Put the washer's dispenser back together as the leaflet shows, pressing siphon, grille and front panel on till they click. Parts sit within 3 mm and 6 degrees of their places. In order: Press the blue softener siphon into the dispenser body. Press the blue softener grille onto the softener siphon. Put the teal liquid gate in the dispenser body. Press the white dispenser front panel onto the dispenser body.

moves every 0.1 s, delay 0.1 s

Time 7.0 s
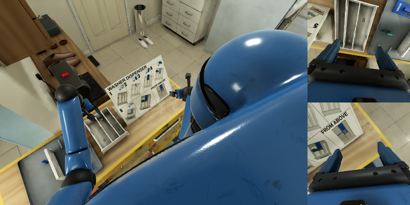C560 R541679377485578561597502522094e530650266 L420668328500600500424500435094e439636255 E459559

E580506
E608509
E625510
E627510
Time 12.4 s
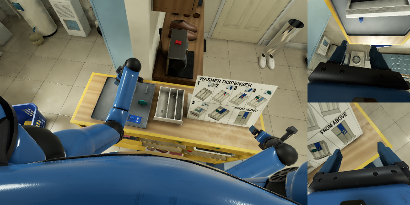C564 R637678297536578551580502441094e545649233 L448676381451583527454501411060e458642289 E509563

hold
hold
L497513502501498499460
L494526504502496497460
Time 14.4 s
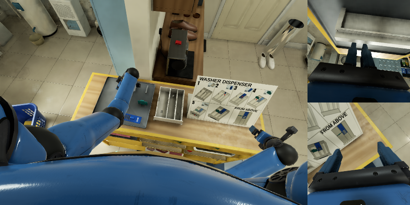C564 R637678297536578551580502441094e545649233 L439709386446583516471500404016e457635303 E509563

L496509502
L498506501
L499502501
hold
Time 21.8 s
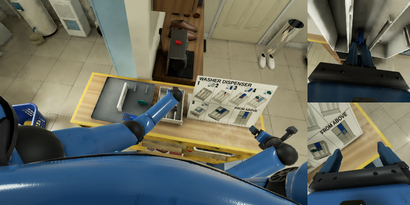C564 R637678297536578551580502441094e545649233 L535711376510583555402500517014e479638288 E509563

L500489501
L498477500500501500500
L489476495499508499500
L478481488499515499518
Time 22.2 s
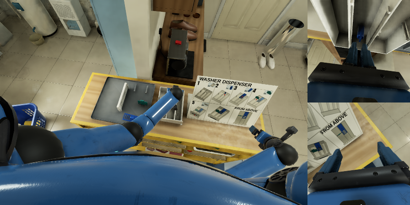C564 R637678297536578551580502441094e545649232 L534704376511583555402500520014e474641283 E509563

L468490482501522500500
L460499478503526503500
L455505477504527507500
L454507477505527510500
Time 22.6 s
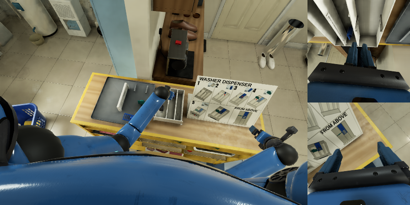C564 R637678297536578551580502441094e546649233 L522700369525583550412498547014e462646273 E509563

L455508477505525512500
L455509477505524513500
L455509477504526512500
L455509476502526510500
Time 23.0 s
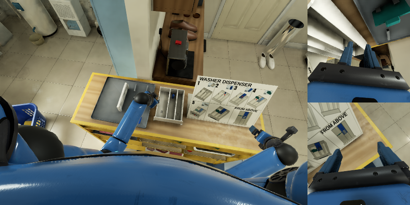C564 R637678297536578551580502441094e545649233 L501703358530584545438481576032e451649259 E509563

L457510477499527507500
L459510477496528504500
L462510477493527500500
L465510478490526497500
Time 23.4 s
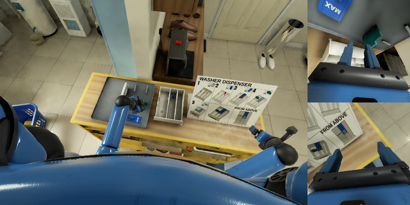C564 R637678297536578551580502441094e546649233 L480706347539588527482478596032e449649252 E509563

L468509479488525494500
L471510480487523493500
L477513484489519493500
L484514489491513495500
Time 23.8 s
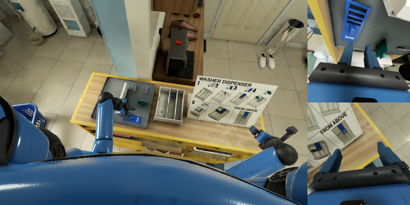C564 R637678297536578551580502441094e545649233 L468710338551586500513493599032e448649260 E509563

L492510494495507498500
hold
hold
hold
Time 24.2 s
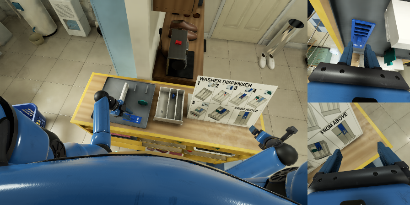C564 R637678297536578551580502441094e546649232 L463713335554583486525500597032e447649266 E509563

hold
L504507499499500500500
L509513498
L509514498
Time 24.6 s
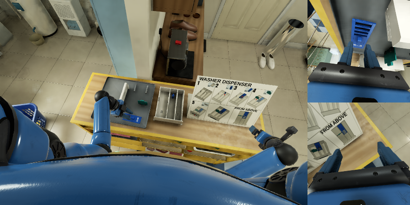C564 R637678297536578551580502441094e545649233 L464714335554583486525500597032e447649267 E509563

L507511498
L504507499
hold
hold
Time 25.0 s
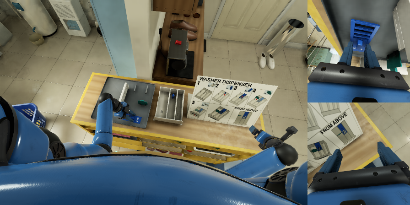C564 R637678297536578551580502441094e545649233 L467719334554583485525501597032e447648267 E509563

L499501500500500500468
L500501500
hold
L500501500
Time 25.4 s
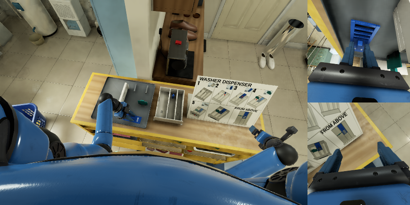C564 R637678297536578551580502441094e546649233 L467719334554583485525501597019e447649267 E509563

hold
hold
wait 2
L500490500
L501479501500499500500
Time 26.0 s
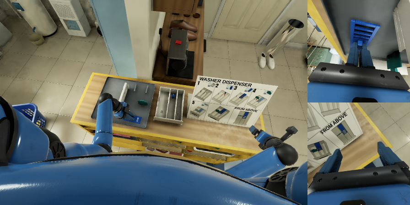C564 R637678297536578551580502441094e545649233 L467719334554583485525501597011e447649267 E509563

L507472504500496500500
L515468508499491500500
L526475513498483500500
L536485519498476500500
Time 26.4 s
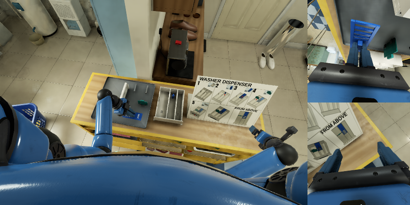C564 R637678297536578551580502441094e546649233 L470706336554583489518501598011e448649263 E509563

L540491522498473500500
L539494522498472500500
L539496522498472500500
L539497522498472500500
